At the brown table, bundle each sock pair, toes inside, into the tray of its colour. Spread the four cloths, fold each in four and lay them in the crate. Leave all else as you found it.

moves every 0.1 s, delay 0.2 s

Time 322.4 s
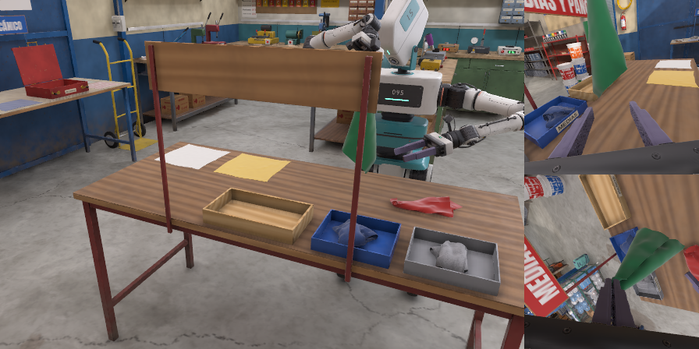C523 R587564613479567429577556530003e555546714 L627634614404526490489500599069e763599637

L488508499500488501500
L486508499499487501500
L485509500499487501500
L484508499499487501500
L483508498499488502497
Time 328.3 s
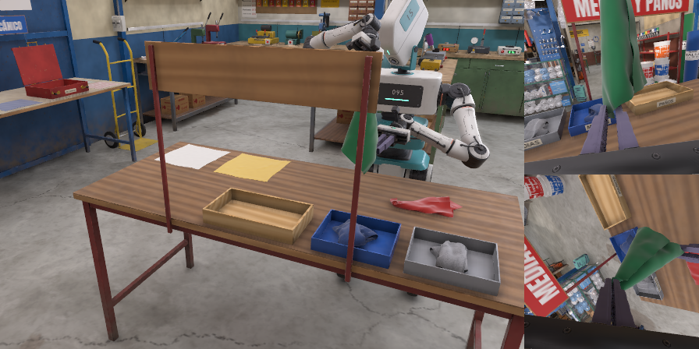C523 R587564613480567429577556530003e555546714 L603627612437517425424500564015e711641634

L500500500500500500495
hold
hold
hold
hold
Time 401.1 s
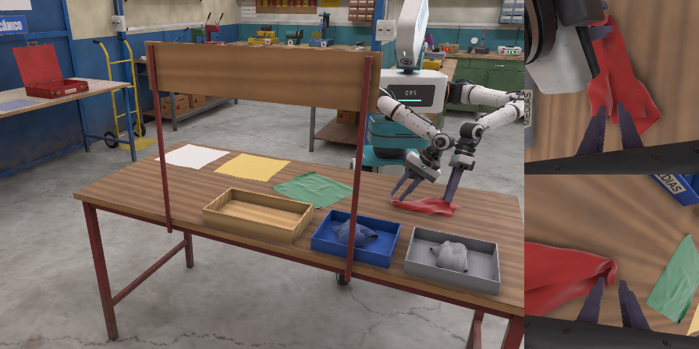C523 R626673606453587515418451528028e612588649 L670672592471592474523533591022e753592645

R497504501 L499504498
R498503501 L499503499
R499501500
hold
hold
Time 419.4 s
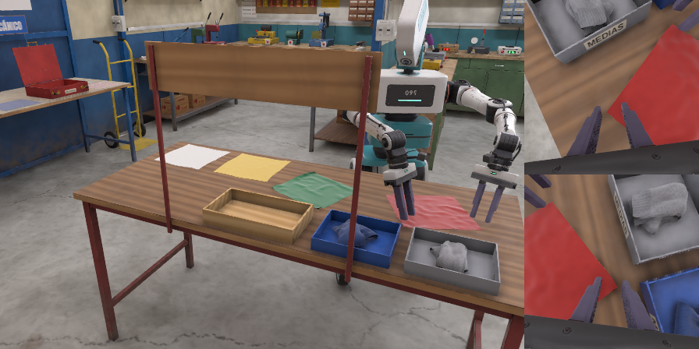C523 R623670559524594474424501435038e589600649 L682671555474594478435500576038e728599639

R500510500 L500509500
R500508500 L500507500
hold
hold
hold
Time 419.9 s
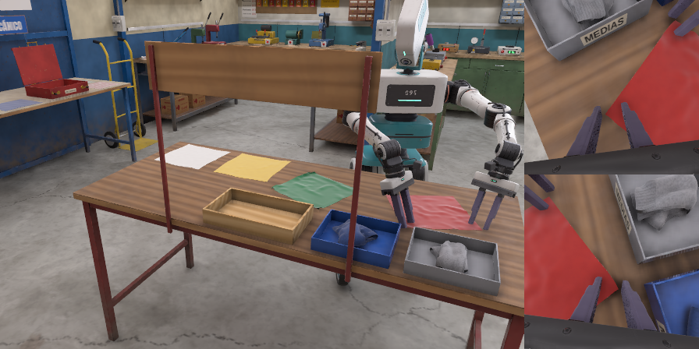C523 R623677559527593474424504435038e591604650 L681677555470593478435497576038e728603639

R500500500 L500500500
R500502499 L500502500
R501503499 L499503499
R502503500 L499503499
R500503499 L499502500
R500503499 L499502500
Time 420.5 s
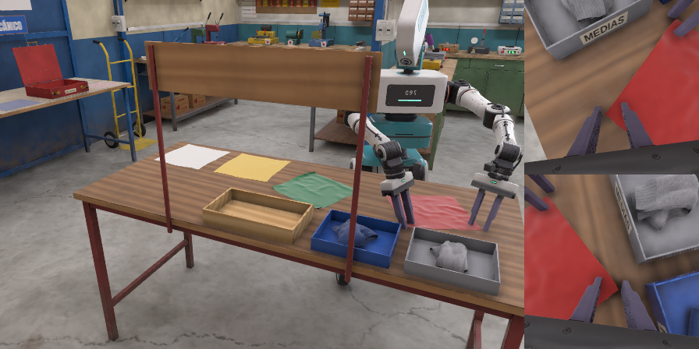C523 R623678559527593474424503435038e592605649 L681678555470593478435497576038e727604639

R501504500500500500494 L499503500500500501494
R503504501 L498503501
R504504502500500500487 L497503502500500500487
R505504503 L497503503
R503504503500500500487 L499503502500500499490
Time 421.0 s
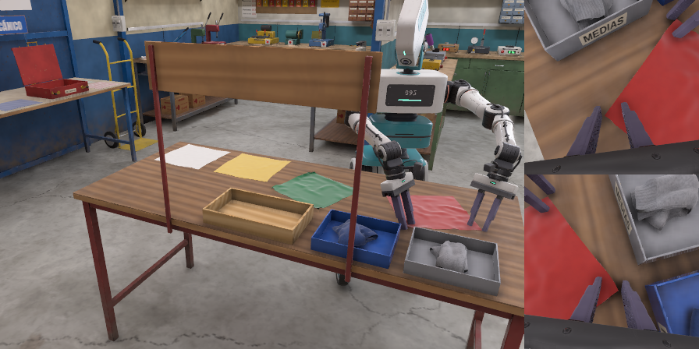C523 R623678559526593474424503435038e592605649 L680678555469592477435497576038e727604639

R503504503 L498504503501500500490
R503504503501500500491 L498504502501500500496
R503504503501500500491 L497504503
R502505503500500500495 L497505503500500500494
R503505503500500500495 L497505504500500500494
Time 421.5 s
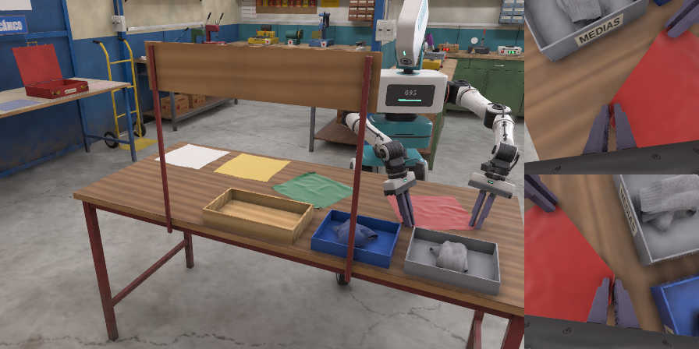C523 R626678560527593473424503435010e589605650 L679678556469593478435497576011e728604640

R502505502 L498505502
L499505502
R501505502
hold
hold
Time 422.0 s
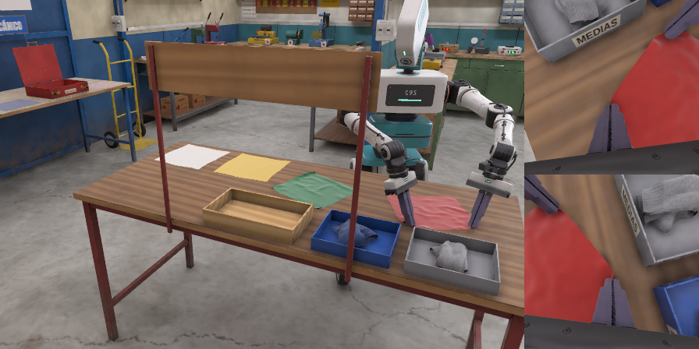C523 R627678561527592473424503435002e587604650 L678678557469592477435497576002e730604640

hold
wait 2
R501501503500498501500 L499501502500502499500
R501495505499496501500 L499495504499504500500
R500487506498495500500 L500486507497505500500
R501479508496493500500 L501479509496506500500
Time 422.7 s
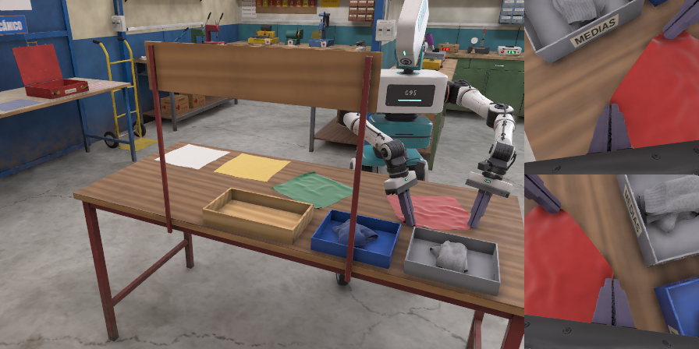C523 R627678562527592473425502434002e586604650 L678678558469592477436498577002e730604640

R501477511495492500500 L500477511495508501500
R501478512494491500500 L500477512494510501500
R502480513494489500500 L500480513494511500500
R502482515493487500500 L500482515493512501500
R502484516493487500500e475492512 L500484516493513501500e526492509
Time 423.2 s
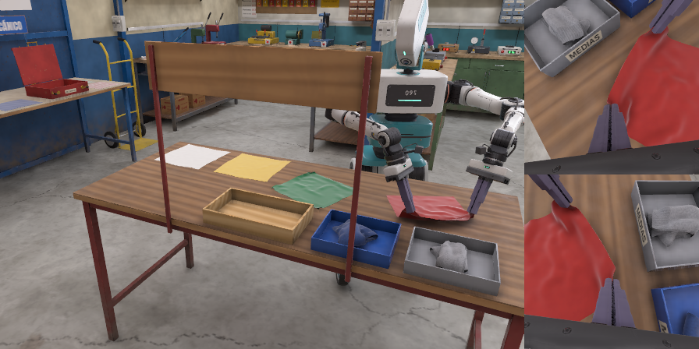C523 R628667567531590468436495423002e574599654 L678666563465590473448506585002e744598642

R502486516492487500500e477493512 L500485516493513501500e523492510
R501488516492487500500 L500488517492513501500
R501491517493487500500 L501491517492513500500
R502492517493487500500 L501492517493513501500
R501494517493488500500 L501494516493513501500
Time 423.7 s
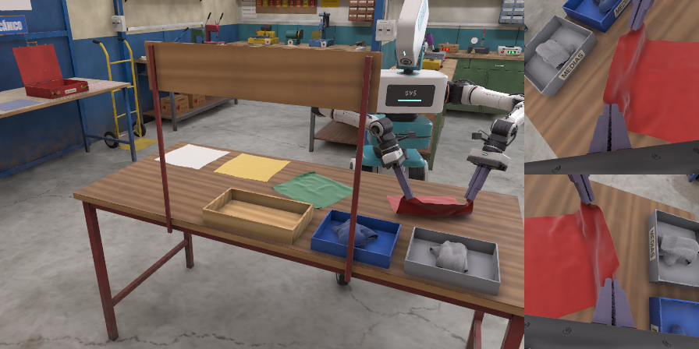C523 R628659576538585464457482412002e560595661 L678658573457585469470519594002e758594647

R501496516493488500500 L501496516493513501500
R501496516492487500500 L500496517492513501500
R501497516492487500500 L500497517492512501500
R501497516493487500500 L501497517493512500500
R501498516493487501500 L501498516493513500500
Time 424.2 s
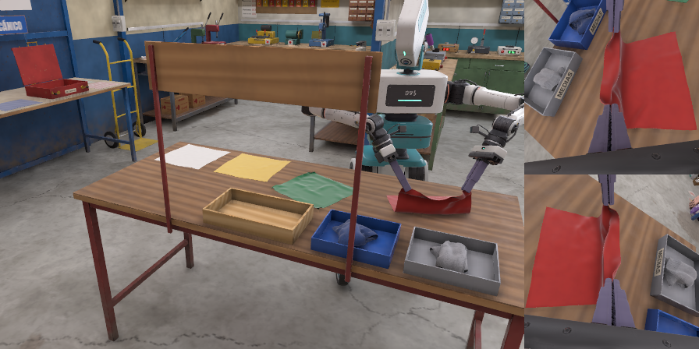C523 R629655585547579461479468408002e551597668 L679655582448579469493533594002e768596653

R501498516492487500500 L501499516493513501500
R501499517492487500500e489502512 L501500516492513501500
R501501517493487500500 L501500516492513501500e513502512
R501502516493488500500 L502502517493513501500
R500504516492488500500 L502503516493512501500
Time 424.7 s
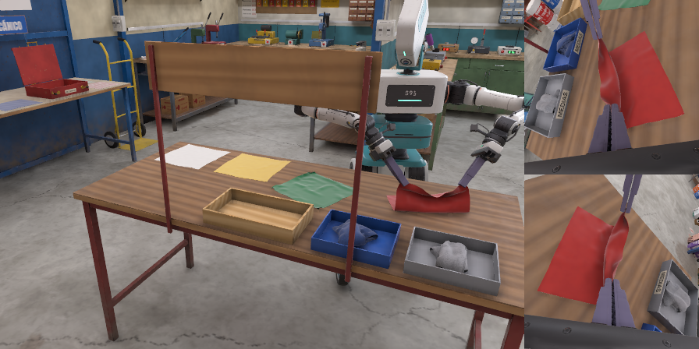C523 R630654594555574462502454411002e544599676 L679654591440574471515547587002e776599659

R500505516492487500500 L501505516492512501500
R500507516493487500500 L501507516492513500500
R501506514493489500500 L502508515494512500500
R500506513494490500500 L501506512495510501500
R500505510496492500500 L501505509495507501500
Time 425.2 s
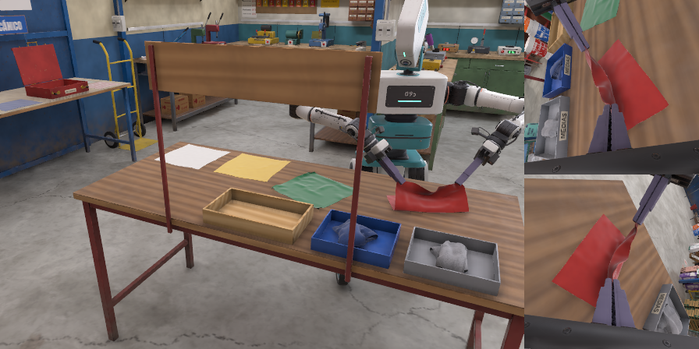C523 R630657603564569466522441422002e539603682 L680657600432569476534559573002e782602665

R500504506497495500500 L501504507497505500500
hold
R500501501500499500500 L500501501500501500500
Re500496500
hold
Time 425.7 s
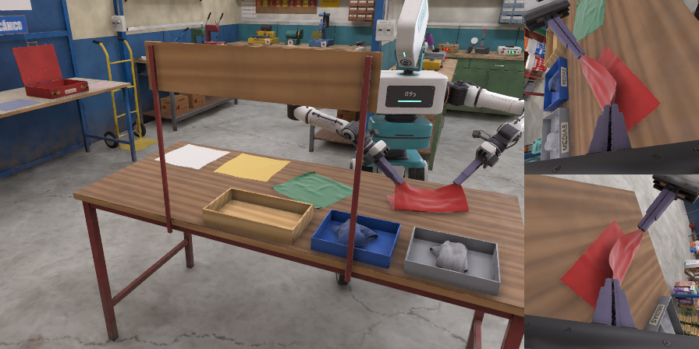C523 R630659607567567468530437428002e537606686 L681659604429568479541563566002e784604668

hold
hold
hold
hold
R500502502498498501500 L500502502498501500500
R499505505497496501500 L500505505497504500500
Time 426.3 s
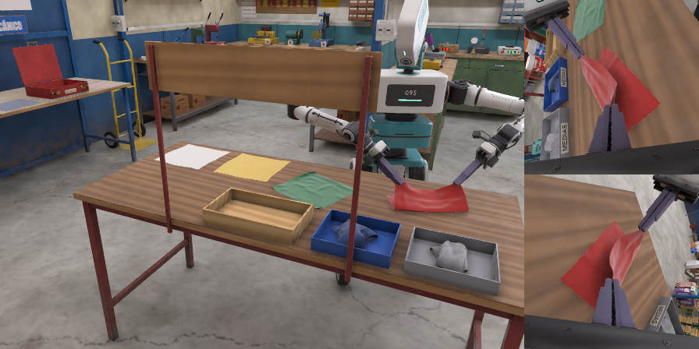C523 R630659607567567469530437428002e537605685 L681659604429568479541563566002e783604668

R498508508496494500500 L501508508496506500500
R498510510494492500500 L501510510495508501500
R498513512493490501500 L500513513493510501500
R499515513493489501500 L500516514492511501500
R499517513494491500500 L500517513494509501500
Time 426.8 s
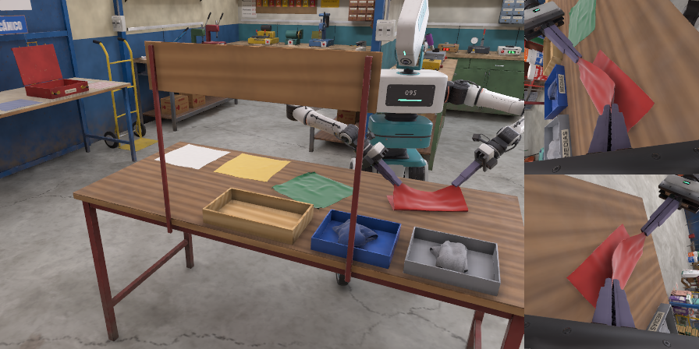C523 R630662610569566470537433436002e536607688 L681662607427566481546567558002e785606670

R499517512496495500500 L500517512497505500500
R500516510 L500516511499502500500
R501514508500499500500 L500515509
R501512507 L500512506
R500508504 L500508504
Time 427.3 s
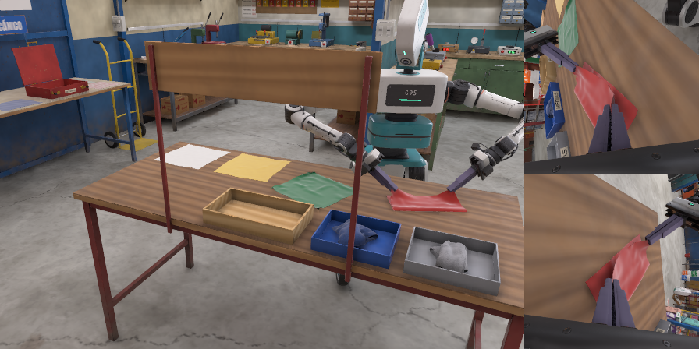C523 R629671617572564474545428448002e535612692 L681671614424564485552573545002e786611673

R500504502 L501504502
hold
L500500500
hold
L500500500
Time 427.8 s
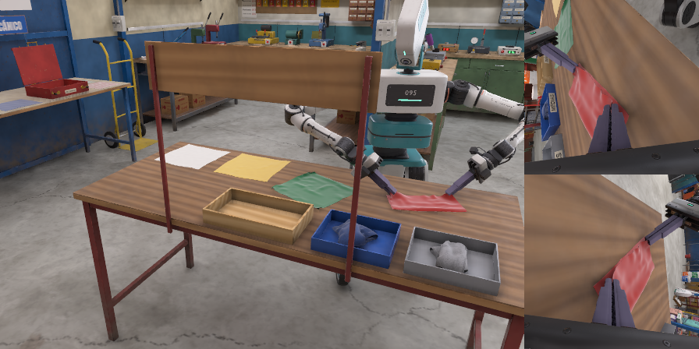C523 R630675619572564474545428448002e535613693 L681675616424563485552573545002e786612674

R499500500 L501500500
R498500500500500500514 L502500500500500500514
R498499500 L501499499
R500498499500500500517 L500498498500500500517
R502497498 L498497498
R502497498500500500518 L498497499500500500516
R502497498 L498497499
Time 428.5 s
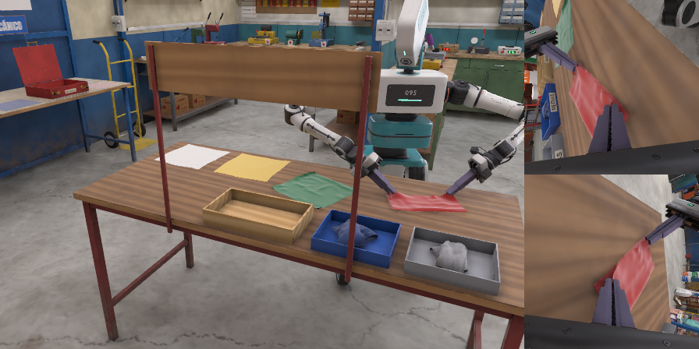C523 R629674619572564474545428448004e535613693 L682675615424563485552573545006e786612674

R501497499
R497498503 L502498502
R492499508 L506498507
R487498513 L511498512
R484497515 L514497514
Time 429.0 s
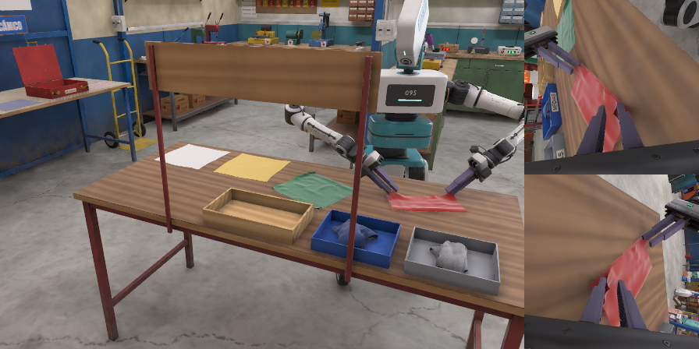C523 R629673618572564474545428448022e535612693 L681673615424564485552573545022e786612674

R488495515499500500500 L516495513
R492493513499500502504 L517493510501498499503
R497491509496501506500 L518490506502494497500
R502488505493501509508 L519488502504490495505
R505484502492501510500e499487498 L519486499505488494500
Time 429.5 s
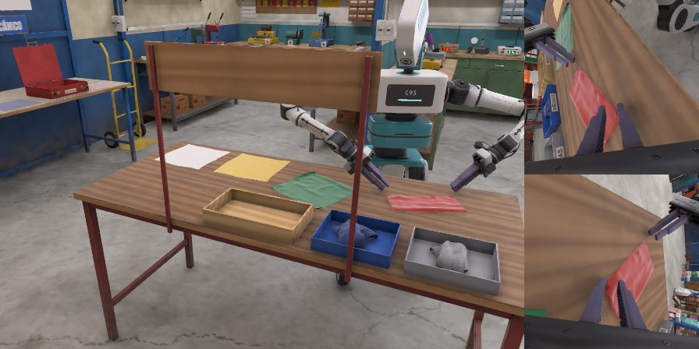C523 R623671626571565473546428448022e531609702 L689671622425564484552572546022e792608683

R505484500492502511504 L518484497505487493503
R506486499492502511500 L517484496505487493500
R507489498492501511500 L516485496505488494500
R507494496493499512500 L514488495504489495500
R507498496495497513503 L513490494504489495500
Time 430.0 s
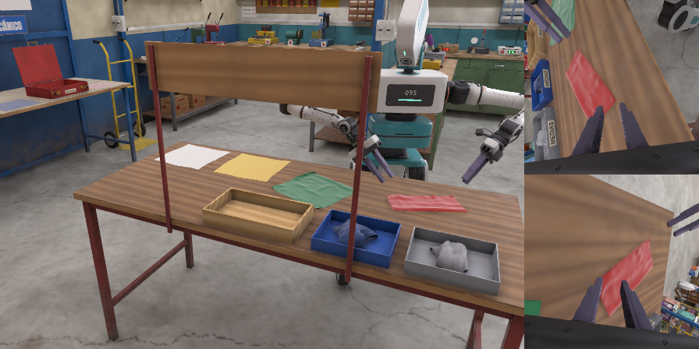C523 R625663627557573461559431457034e530604701 L699663621438574474547562563030e796602689

R508500495496496513500 L512490494504490495500
R509500494495496513500 L511490494504491496503
R511500494495496514500 L510490494504490496500
R513499494496496514504 L511490494504490495504e498494493
R514500493496496513500 L510491493503490495500e498493492
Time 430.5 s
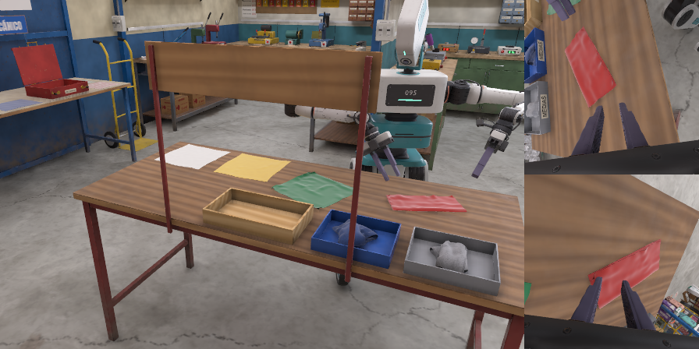C523 R629661624540580456576444467037e535604689 L707657618451581469538552576030e796599689

R514500492496496513500 L510492493503490496500
R516500491496496514500e531492466 L509492494504491496500
R518499490495496514503 L509492493504491495500
R519499489495496513500 L508493492504490495500
R519499488496496513500 L507493492503490496504
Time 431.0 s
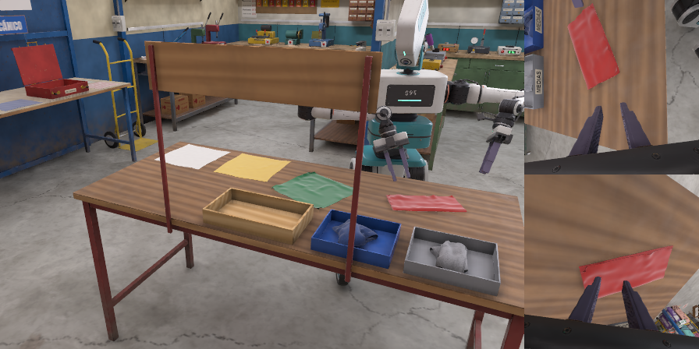C523 R637661620522585452591464478041e549601670 L712651614464587466527544586034e794596685

R521499488496495513500 L506493491503490496500
R522500488496495513503 L506494491504490495500
R521499489496496512500 L504496491503491496500
R519499490496497510500 L503497492502493497500
R515499492497498508500 L503498494502494497500
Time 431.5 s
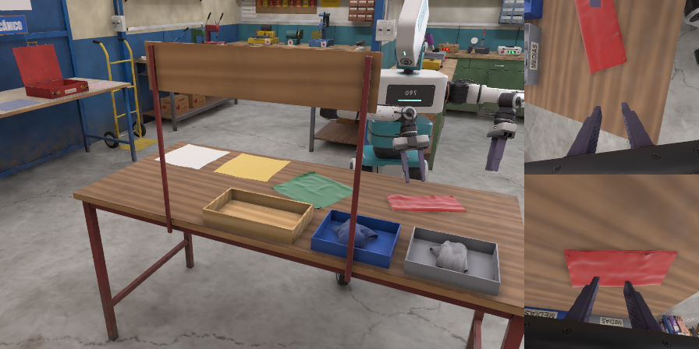C523 R648661613504584446598487488047e571597655 L716648610479592467513536592038e790594677

R510499494498498505500 L501499496502496498500
R505500497499499502500 L500500498501498499500
hold
hold
hold
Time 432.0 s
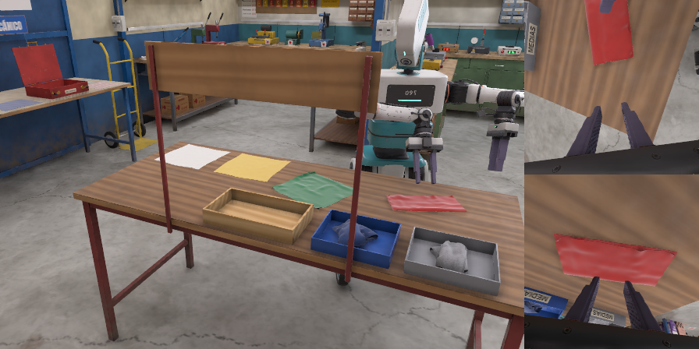C523 R655660609495582443600500492047e584595650 L717647607486594469505532595038e787593672

R499502497
R499505494
R498508490
R498510487
R498512487
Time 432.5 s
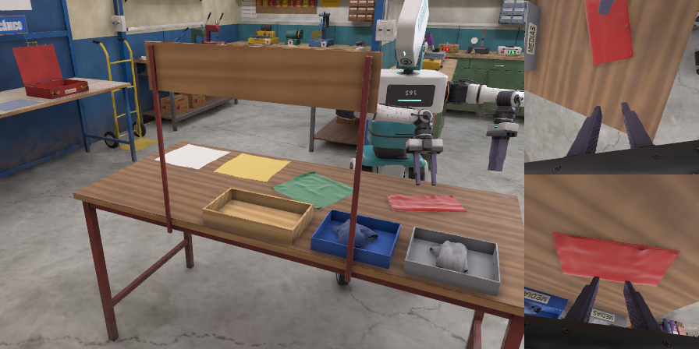C523 R655662608495582442600500492047e584596651 L717647607486594469505532594038e787593672

R499514488
R499516492
R500517496
R500516497
R500515500
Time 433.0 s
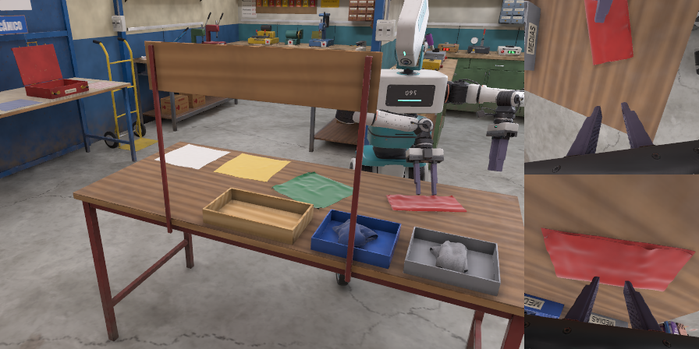C523 R654670602495582443600500492047e584600651 L717647607486594469505532594038e787593672

R499511500
R500508500
hold
hold
R500500500
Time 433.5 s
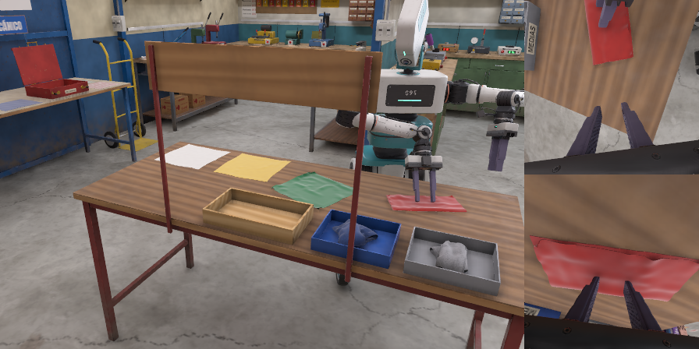C523 R654676601496582443600500492047e585604651 L717647607486594469505532594038e787593672

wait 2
R500501500
R500502500
R500503500
R500503500
hold
R500502500501500500493
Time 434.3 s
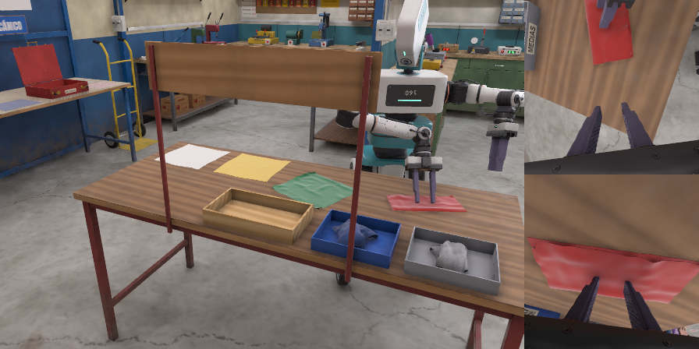C523 R654677601496582442600500492047e585604651 L717647607486594469505532594038e787593672

hold
R500503500
R500503500500500500504
hold
hold
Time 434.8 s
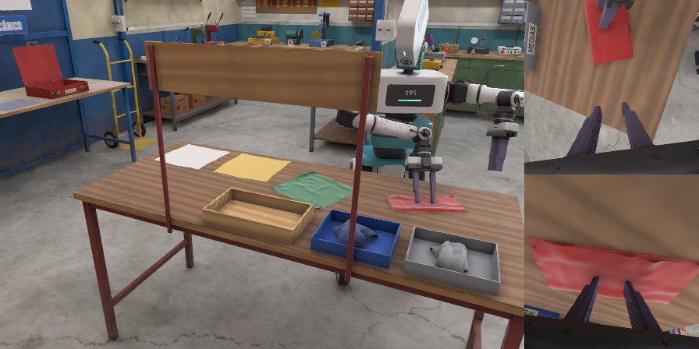C523 R654677601496582443600500492040e585605651 L717647607486594469505532594038e787593672

R500503501500500500495
hold
R500503500501500500494
hold
hold
hold
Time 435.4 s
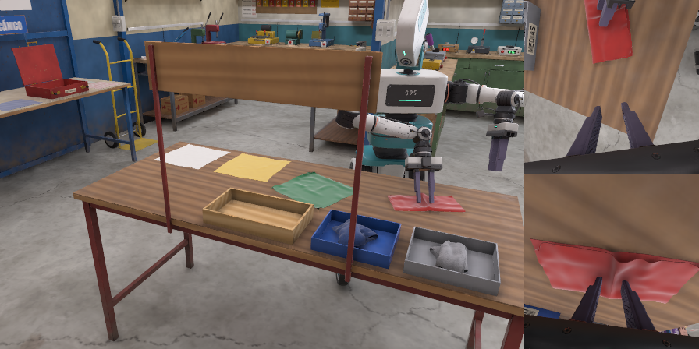C523 R654677601495582442600500492035e585605651 L717647607486594469505532594038e787593672

R500503501500500500494
hold
R500503501501499500494
hold
R499503500501500500493
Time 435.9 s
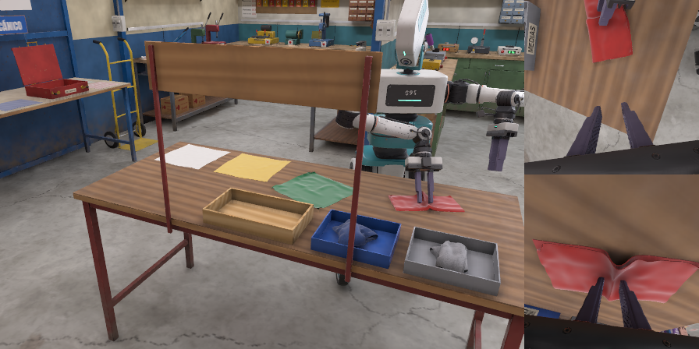C523 R654677601496581442600500492024e585605651 L717647607486594469505532594038e787593672

hold
R499503501501500500495
hold
R500504500500500500494
R500503500500500500494
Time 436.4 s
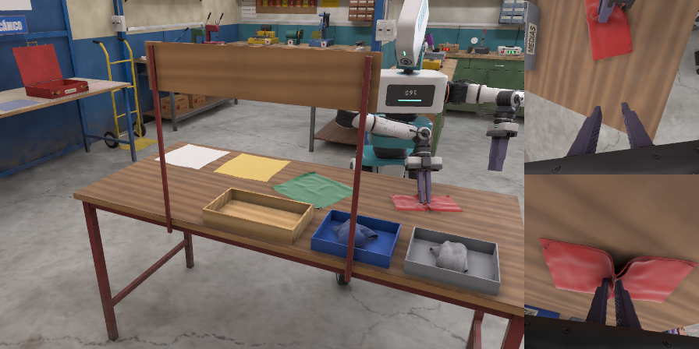C523 R654677601496582442600500493013e585605651 L717647607486594469505532594038e787593672

hold
L500500499
R499504501
hold
hold
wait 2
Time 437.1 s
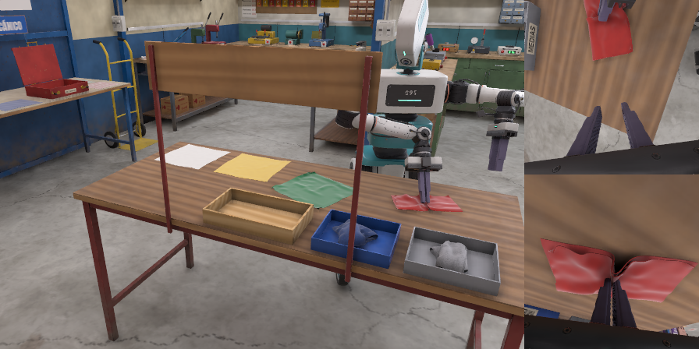C523 R654677601496581442600499493005e584605651 L717647607486594469505532594038e787593672

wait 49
R500498500
R499495501
R500489500501500500495
R500483500
R500479500
R500476499
